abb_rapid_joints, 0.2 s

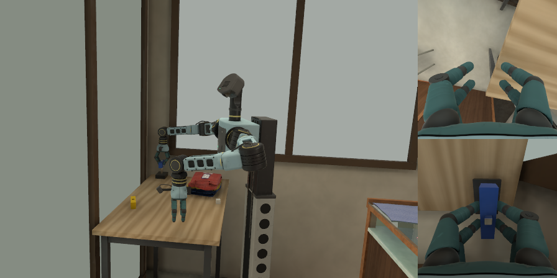R joints 36 80 -40 66 83 -82 -5, 412 -626 908, 2 -2 -100, 97 -22 3, 19, tips 18 -16 130, 19 19 131, -19 18 131, -19 -17 130. L joints 103 90 -117 125 -98 78 -54, 358 356 917, 1 0 -100, 0 -100 0, 45, tips 18 30 131, 19 -31 131, -19 -31 131, -19 31 131. Torso joints 721. Base. Camera 448 1626 1450, -16 -97 -16, -99 15 4
T_ROB_R: MoveAbsJ [35.7,79.9,-39.9,65.8,83.4,-81.5,-4.7], vmax, fine, tool0;
T_ROB_R: g_MoveTo 19.2;
T_ROB_R: Set_thumb [18.3,-16.1,130.4];
T_ROB_R: Set_index [18.6,19.2,130.5];
T_ROB_R: Set_middle [-18.6,18.3,130.7];
T_ROB_R: Set_ring [-18.6,-17.1,130.5];
T_ROB_L: MoveAbsJ [103.4,89.8,-117.4,125.3,-98.5,78.2,-53.7], vmax, fine, tool0;
T_ROB_L: g_MoveTo 44.8;
T_ROB_L: Set_thumb [18.2,30.4,131.1];
T_ROB_L: Set_index [18.6,-30.6,131.1];
T_ROB_L: Set_middle [-18.6,-31.0,131.0];
T_ROB_L: Set_ring [-18.6,30.8,131.1];
Set_torso [720.8];
Set_base [0.0,0.0,0.0];

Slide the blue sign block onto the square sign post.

T_ROB_R: MoveAbsJ [35.5,79.5,-40.6,65.4,83.4,-80.5,-4.7], vmax, fine, tool0;
T_ROB_R: g_MoveTo 4.1;
T_ROB_R: Set_thumb [18.3,6.1,120.2];
T_ROB_R: Set_index [18.6,-17.8,108.0];
T_ROB_R: Set_middle [-18.6,-19.5,106.9];
T_ROB_R: Set_ring [-18.6,18.1,109.4];
T_ROB_L: MoveAbsJ [103.5,89.8,-117.4,125.3,-98.4,78.3,-53.8], vmax, fine, tool0;
T_ROB_L: g_MoveTo 44.6;
T_ROB_L: Set_thumb [18.2,30.2,131.1];
T_ROB_L: Set_index [18.6,-30.5,131.0];
T_ROB_L: Set_middle [-18.6,-31.1,131.3];
T_ROB_L: Set_ring [-18.6,31.1,131.0];
Set_base [-0.1,0.1,0.0];
